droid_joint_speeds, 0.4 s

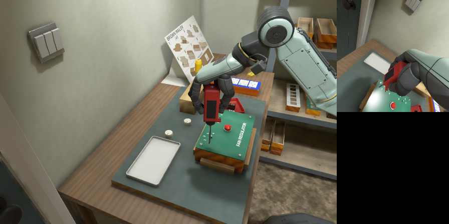R joints -80 11 125 -10 -100 16, 183 494 255, -4 2 -100, 50 87 0, 33, tips 9 28 147, 32 78 149, 11 83 149, -14 52 68. Torso joints 742. Base. Camera -341 648 649, 80 -5 -60, -10 -99 -6

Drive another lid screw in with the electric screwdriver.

[0.09, 0.06, -0.15, 0.09, 0.11, -0.01, 0.84, 0.000, 0.000, 0.000, 0.000, 0.000, 0.000, 0.000, 0.000, 0.000, 0.000, 0.000, 0.000, 0.000, 0.000, 0.000, 0.000]
